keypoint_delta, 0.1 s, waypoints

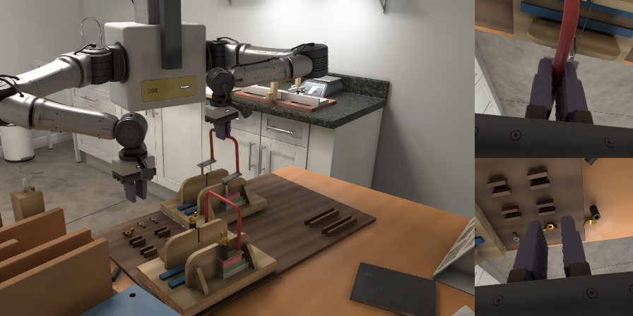R -247 488 989, 0 100 0, -75 0 -66, 18. L -35 421 1302, 7 99 11, -75 12 -66, 9. Base. Camera 698, 1 36 93, 100 -3 0

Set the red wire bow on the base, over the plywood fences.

R500500501500500498500499498 L500505498505499508492501497 B501500500
